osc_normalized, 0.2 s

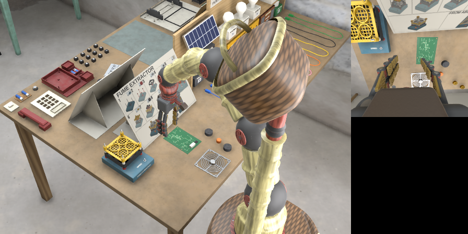R 609 -223 960, 0 1 -100, 2 -100 -1, 69. Base. Camera -252 783 2323, 45 -55 -70, -77 -63 0

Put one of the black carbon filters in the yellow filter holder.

[-0.100, -0.266, -0.070, 0.000, 0.000, 0.000, 0.20, 0.000, 0.000, 0.000]
